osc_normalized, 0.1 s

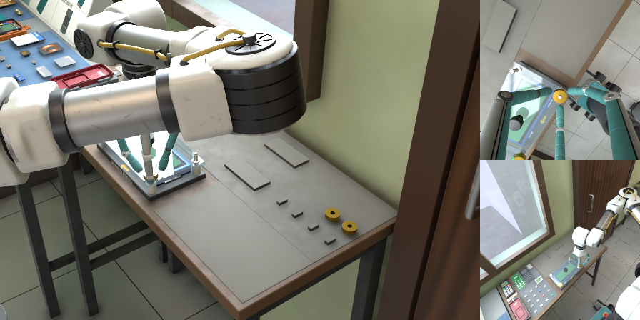R 390 -28 64, 0 0 -100, -99 -11 0, 35, tips 0 -24 200, 21 12 200, -20 12 199. Base. Camera 42 -926 782, 42 69 -59, 86 -51 1

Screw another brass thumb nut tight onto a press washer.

[0.000, 0.000, 0.000, 0.003, 0.001, 0.355, 0.61, 0.000, 0.000, 0.000, 0.000, 0.000, 0.000, 0.000, 0.000, 0.000, 0.000, 0.000, 0.000]
